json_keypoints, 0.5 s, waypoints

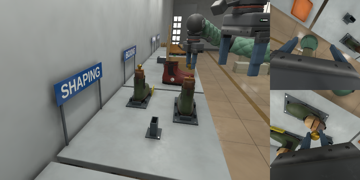R 556 -489 292, 0 0 -100, -28 96 0, 29. L 641 -27 402, 0 0 -100, 0 -100 0, 110. Camera 950 390 502, -11 -93 -35, -99 11 0
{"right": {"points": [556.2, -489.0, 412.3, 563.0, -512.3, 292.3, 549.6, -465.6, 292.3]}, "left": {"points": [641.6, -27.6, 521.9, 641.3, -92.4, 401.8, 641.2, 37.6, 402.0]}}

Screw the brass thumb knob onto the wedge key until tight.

{"right": {"points": [555.6, -490.3, 408.1, 560.8, -508.3, 288.1, 550.3, -472.4, 288.1]}, "left": {"points": [641.1, -27.8, 521.9, 640.9, -92.6, 401.8, 640.8, 37.4, 402.1]}}
